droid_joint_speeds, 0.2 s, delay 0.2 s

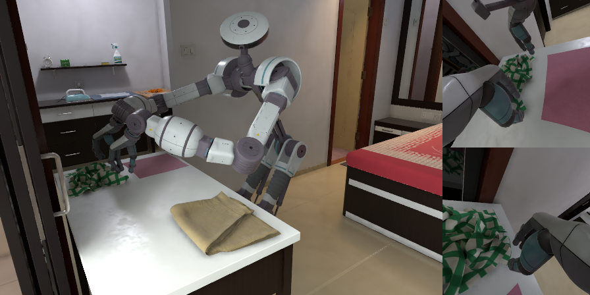R joints 94 36 -68 94 34 -102 93, 838 -206 917, 0 0 -100, 68 -73 0, 36, tips 22 30 154, 30 86 155, 6 86 155. L joints 81 27 -46 91 61 -75 -8, 813 32 919, 0 -1 -100, -61 79 -1, 31, tips 22 -33 153, 30 -84 155, 6 -84 154. Torso joints 437. Base. Camera 1135 1309 1394, -51 -80 -30, -84 55 -3

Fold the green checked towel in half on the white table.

[-0.01, 0.04, -0.01, 0.00, 0.00, 0.12, -0.12, 0.70, 0.000, 0.000, 0.000, 0.000, 0.000, 0.000, 0.000, 0.000, 0.000, -0.01, -0.02, -0.01, -0.03, -0.01, 0.02, -0.01, 0.74, 0.000, 0.000, 0.000, 0.000, 0.000, 0.000, 0.000, 0.000, 0.000, 0.000, 0.000, 0.000, 0.00]
